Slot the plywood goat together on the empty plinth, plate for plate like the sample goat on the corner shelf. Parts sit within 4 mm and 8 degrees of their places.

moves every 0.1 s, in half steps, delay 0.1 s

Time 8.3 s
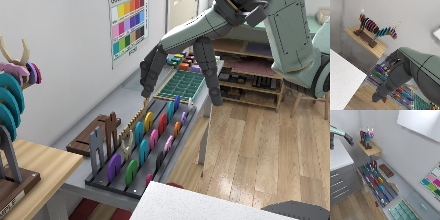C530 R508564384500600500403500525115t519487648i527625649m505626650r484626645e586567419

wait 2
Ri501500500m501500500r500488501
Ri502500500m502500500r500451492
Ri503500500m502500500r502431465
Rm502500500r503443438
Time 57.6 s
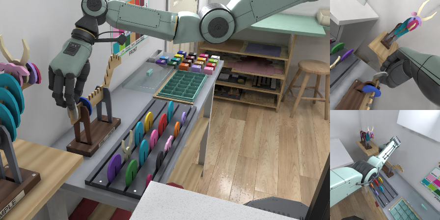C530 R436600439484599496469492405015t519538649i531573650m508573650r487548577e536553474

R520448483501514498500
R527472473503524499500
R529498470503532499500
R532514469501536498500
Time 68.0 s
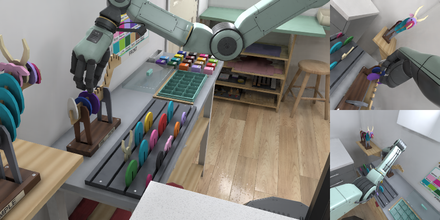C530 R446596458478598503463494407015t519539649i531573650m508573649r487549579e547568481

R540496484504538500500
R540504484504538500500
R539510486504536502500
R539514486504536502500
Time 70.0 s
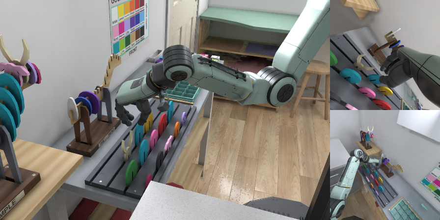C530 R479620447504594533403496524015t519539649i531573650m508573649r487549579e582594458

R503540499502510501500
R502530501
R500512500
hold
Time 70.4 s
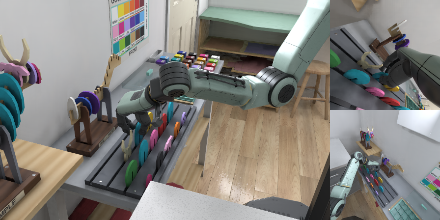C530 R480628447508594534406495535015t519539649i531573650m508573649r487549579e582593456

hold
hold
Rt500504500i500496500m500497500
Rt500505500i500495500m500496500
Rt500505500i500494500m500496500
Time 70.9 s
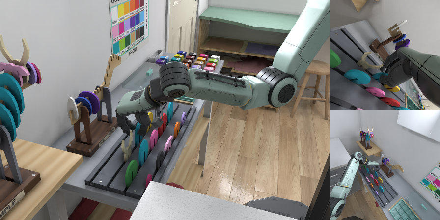C530 R480628447508594534406495534013t519540649i531572650m508573649r487549579e582593456

Rt500505500i500494500m500496500
Rt500504500i500494500m500496500
Rt500499500i499499499m500495500
Rt500504499i499497499m500500499
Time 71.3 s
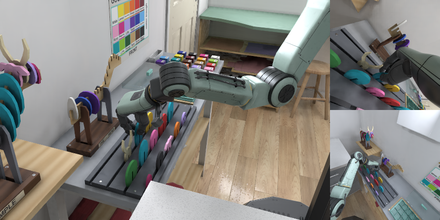C530 R480628447508594534406495534003t519544649i532566651m508568650r487549579e582593456

Rt501509497i499496498m500499498r500500498
Rt501513496i499495498m500498498r500500496
Ri499494498
R500488500m500496499r500500497
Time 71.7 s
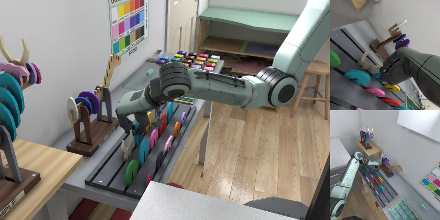C530 R480628447508594534406495534002t519546649i531566650m508568649r487549577e582593456

R499466502500496500500t501510497r500500497
R498450504500486500500i498494498r500500497
R499448506500476500500m499496498r500501497
R497450510500468500500r500501497
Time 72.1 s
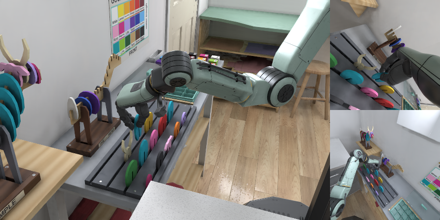C530 R479620447505594534404495527001t519545649i531565650m509568650r487549573e582593457

R494452512500464500500
R492454516501464498500r500501497
R490456520501464498500
R487456520498464499500
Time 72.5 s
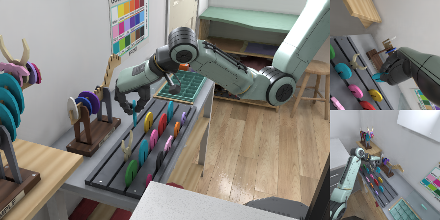C530 R478611450497594535400495504001t519545649i531565650m508567649r487550570e583595460

R486458522497466501500r500501499
R485460526499466502500
R484460528500464500500
R482462527501464498500
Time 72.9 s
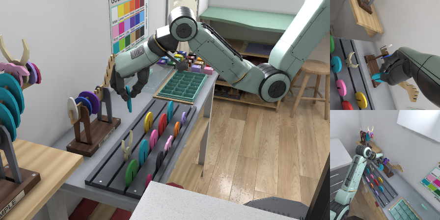C530 R474600456486594532404495472001t519545649i531565650m508567649r487551568e580594465

R481464528500464500500
R480466530498466499500
R481466533498466499500
R478466534498464499500
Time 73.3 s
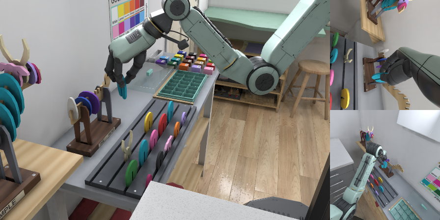C530 R469592462478594527415496447001t519545649i531565650m508567649r487551568e574591471

R478468534498464499500
R477470536500464500500
R477472536500466500500
R476472537498466499500
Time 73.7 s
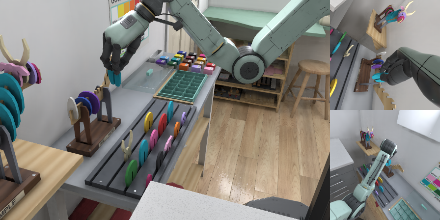C530 R464585469472594520434496425001t519545649i531565650m508567649r487551568e565586479

R475474539498464499500
R473478540500464500500
R472480542500466500500
R477494536500474500500
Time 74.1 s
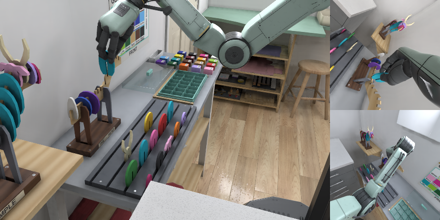C530 R459580476468594512454496411001t519545649i531565650m508567649r487551568e556577488

R486518522500488500500
R494526508
R499514502
hold
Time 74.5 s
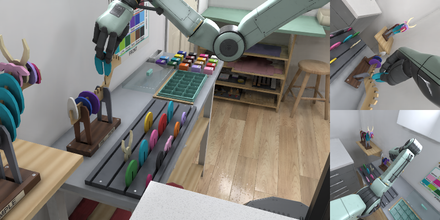C530 R455583482467594508465496406001t519545649i531565650m508567649r487551568e552573492

hold
R500500500
R500500500496502500500
R502502501490506502500
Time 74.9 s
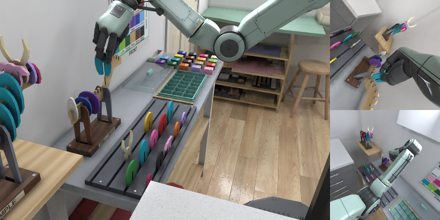C530 R455583482467594508465495407001t519546649i531565650m508567649r487551568e552573492

R504510502489506503500
R502520501
R500526500
R501530498
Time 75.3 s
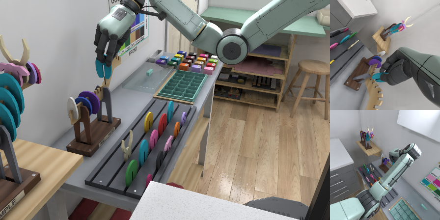C530 R456586482466594503462489408001t519545649i531565650m508567649r487551568e555576493

R500528500
R500526500
R502520501
R500510500
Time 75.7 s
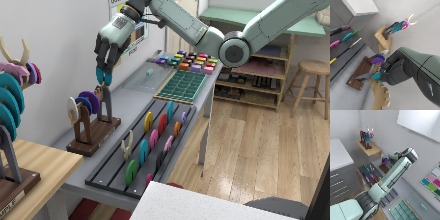C530 R456592482466594503462489408001t519545649i531565650m508567649r487551568e557578492

R500502500
hold
hold
R500510500
R500522500
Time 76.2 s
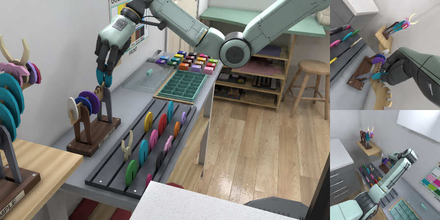C530 R456593482465594503462489408001t519545649i531565650m508567649r487551568e558578492

R500528500
R500528500
R500526500
R500524500
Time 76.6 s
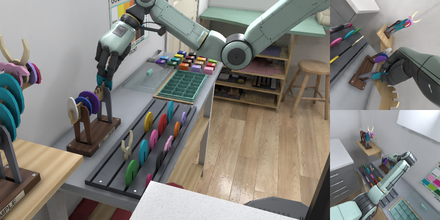C530 R456599482466594503462489408001t519545649i531565650m508567649r487551568e560580492

R500514500
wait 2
Rt501508498i499496499m500497499
Rt500503499i500499499m500499499
Rt500499500i500501500m500501500
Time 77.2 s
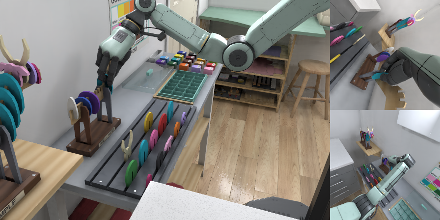C530 R456602482465594503462489408002t519545649i531565650m508567649r487551568e560581492

hold
Rt500499500i500501500m500501500
Ri500501500m500501500
Rt500497500i500503500m500503500
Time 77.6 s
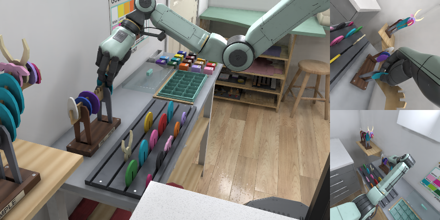C530 R456602482465594503462489408005t519544649i531567650m508569650r487551568e560581492

Rt500495500i500507500m500505500r500499503
Rt501496500i500506500m500504500r500498507
Rm500501500r500497508
R500496500i500501500r500499507
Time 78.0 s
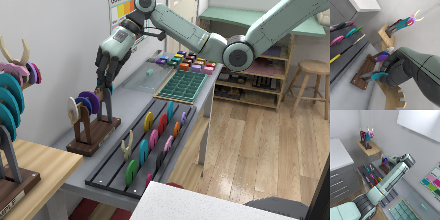C530 R456602482465594503462489408015t519539649i531573650m508574650r487549573e560581492

R500476500r500500505
R504454497500502500500r500500503
R514450485500514500500
R528460472499526497500
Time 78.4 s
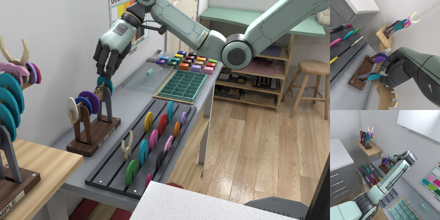C530 R456595481465594504460489409015t520539649i531573650m508573650r487549579e559580492

R535478462497532496500
R539494459497536496500
R538506461497536496500
R535510462497536496500
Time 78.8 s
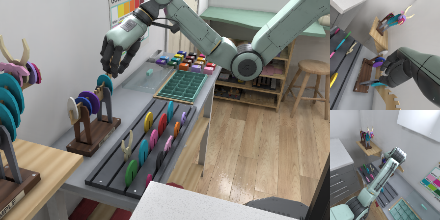C530 R464591473470595511438489422015t520539649i531573650m508573650r487548579e566586485

R535514462497536496500
R538518461498536499500
R537520463498536499500
R534522464497536496500
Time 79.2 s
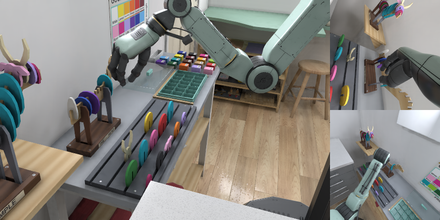C530 R472594466475595516420489440015t520539649i531574650m508573650r487548579e576593477

R532524465497536496500
R532528465499536497500
R533530467499534497500
R532532469497534496500
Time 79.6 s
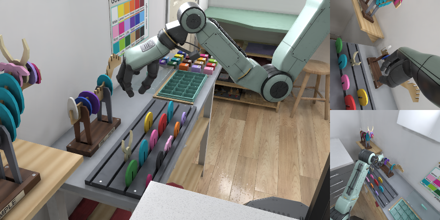C530 R479600458482596520407490466015t520539649i531574650m508573650r487548579e585597471

R529534470497536496500
R526538471497536496500
R524540474497536496500
R523542476499536497500
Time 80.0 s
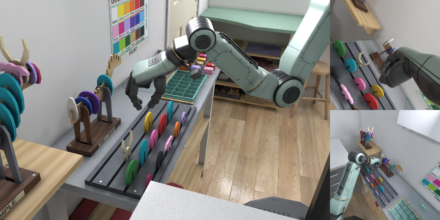C530 R487608451491597522400492497015t520539649i531574650m508573650r487548579e592599466

R520546479499536497500
R515548483497534496500
R511550488497532496500
R507552490497528496500
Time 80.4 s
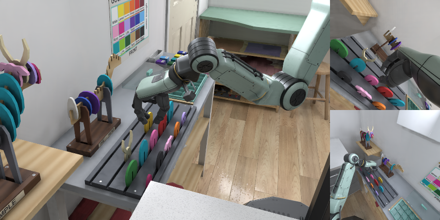C530 R492619446500598521403494524015t520539649i531574650m508573650r487548579e594600463

R503548495499518497500
R501540498
R502522501
hold
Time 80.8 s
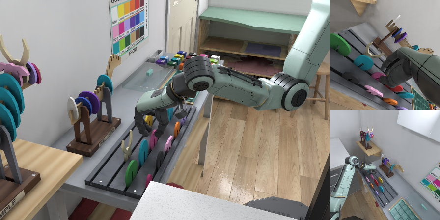C530 R493629445504598521406496535015t520539649i531574650m508573650r487548579e594599462

hold
hold
Rt500502500i500497500m500499501
Rt500506500i500494500m500496501
R500500500i500494500m500495500
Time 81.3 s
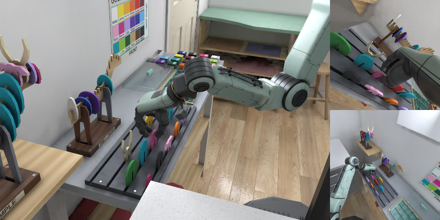C530 R493629446503598521406496535014t520539649i531573650m508573650r487548579e595600462

Rt500505500i500493500m500494500
Rt500505500i500493500m500494500
Rt500501499i499498499m500499499
Rt500506498i499497498m500499498
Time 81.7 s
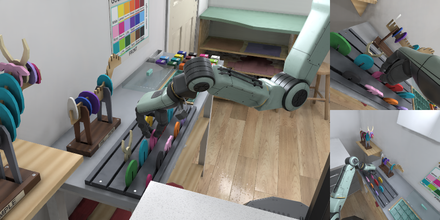C530 R493629446503598521406496535003t520544650i532566651m508567651r487548579e595600462

Rt501510497i499497498m500497498r500500497
R500496500t501512496i499495498m500495498r500500496
R500476500500498500500
R497456501500492500500i499494498r500500497
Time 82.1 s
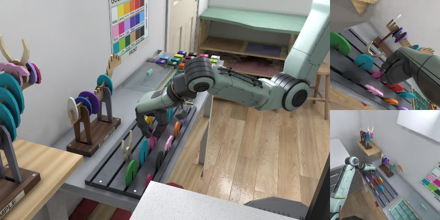C530 R493629446503598521406496535002t519546649i531566650m508567650r487548577e595600462

R496446503500480500500t501510497m499494498r500500497
R493446505500470500500r500500497
R489448508500466500500i498494498r500501497
R483450511500464500500
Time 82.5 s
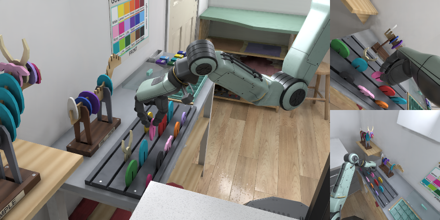C530 R492619446501598521403496524001t519545649i531565650m508567650r487548573e593599463

R478454513500464500500m500495497r500501497
R477456515498464499500
R474456516498464499500r500501497
R471458517500466500500
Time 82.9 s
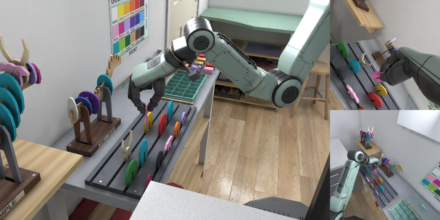C530 R487607449494598520400496493001t519545649i531565650m508566650r487550569e589598465

R469460518499466502500
R467464521499464502500t502511497r500501499
R466466523500464500500
R464468522498464499500
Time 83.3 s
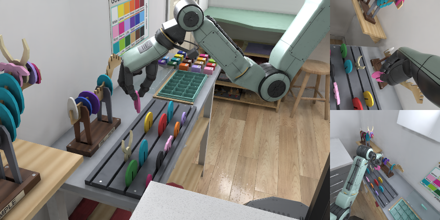C530 R480598453488598518406495465001t519545649i531565650m509566650r487551567e580595469

R461470523498464499500
R460472525500466500500
R460474525500466500500
R460476525498464499500
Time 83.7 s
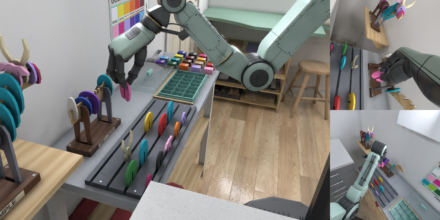C530 R471591458484598514419496441001t520545649i531565650m509566650r487551567e569588474

R458478526498464499500
R455482526499464502500
R455484526499466502500
R455488526500466500500
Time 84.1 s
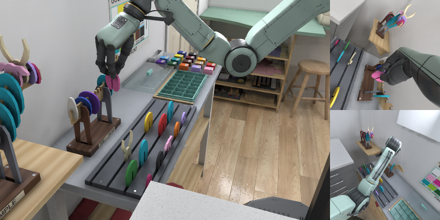C530 R461587463481598509439496421001t520545649i531565650m509566650r487551567e557579481

R455496526500466500500
R458504526498468499500
R470516518497476501500
R482526513499486502500
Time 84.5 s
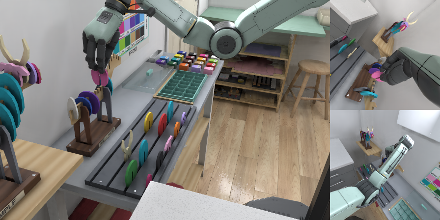C530 R451586469480598503462496407001t520545649i531565650m509566650r487551567e546567487

R493518505
R497504501
hold
hold
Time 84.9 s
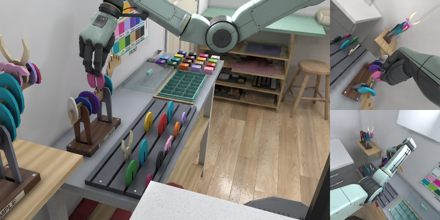C530 R449589470480598502468495405001t520545649i531565650m509566650r487551567e544564488

R500502500500504500500
R501504498500506500500
R501512498500504500500
R500522500
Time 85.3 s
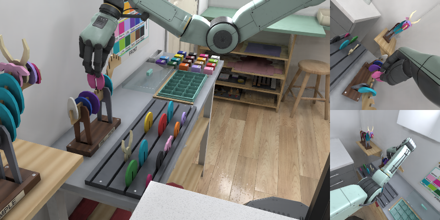C530 R449590470480598502466495406001t520545649i531565650m509566650r487551567e545565488

R500526500
R500524500
R500514500
hold
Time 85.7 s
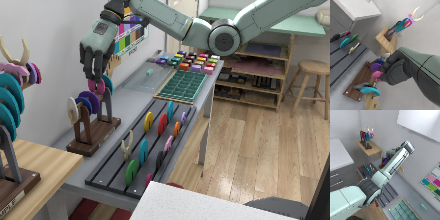C530 R449595470480598502466495406001t520545649i531565650m509566650r487551567e546567488

hold
R502510501
R502520501
R500522500
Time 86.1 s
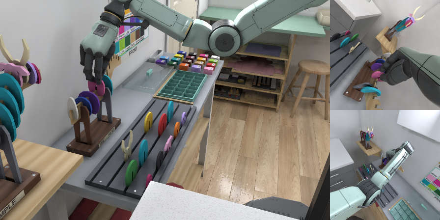C530 R449596470480598502466495406001t520545649i531565650m509566650r487551567e547568488

R500520500
R500518500
R500516500
hold
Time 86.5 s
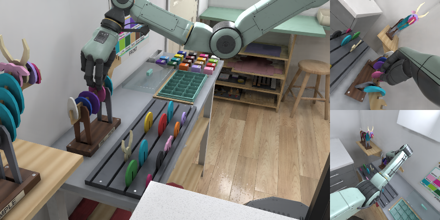C530 R449601470480598502466495406001t520545649i531565650m509566650r487551567e548569488

R502502501
hold
R500500500
Rt501508498i499496499m499497499
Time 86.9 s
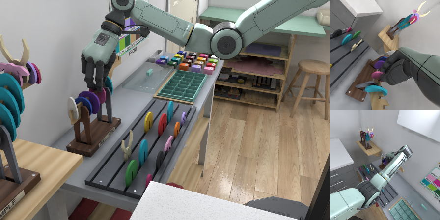C530 R449602470480598502466495406001t520545649i531565650m509566650r487551567e548569488

Rt500503499i500499499m500499499
Rt500499500i500500499m501500500
Ri500501500m500501500
Rt500499500m500501500
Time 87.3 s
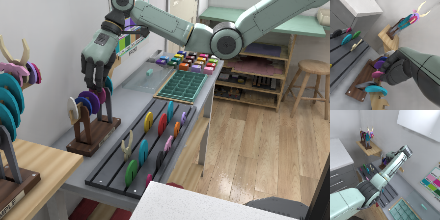C530 R449602470480598502466495406003t519544649i531566650m509567650r487551567e548569488

Ri500501501m500501500
Rt500497500i500503500m500503500
Rt500495500i500506500m500505500r500499504
Rt500496500r500498506
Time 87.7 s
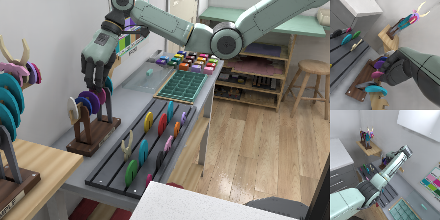C530 R449602470480598502466495406007t519543649i531568651m509569650r487551567e548569488

Ri500503500r500499506
Rr500499507
Rm499500500r500499506
R502496501r500499505
